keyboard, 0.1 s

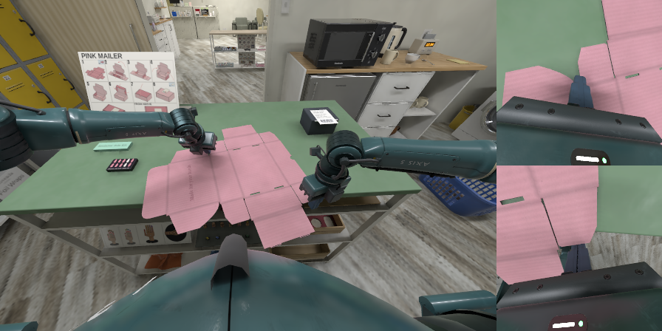R 192 426 262, -1 100 0, 93 1 36, 0. L -157 410 488, 7 86 50, 99 0 -13, 0. Base. Head -4 45. Camera 1288, 0 71 70, 100 0 0

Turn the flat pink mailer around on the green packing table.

R> d1 q1 z5 L> r1 s1
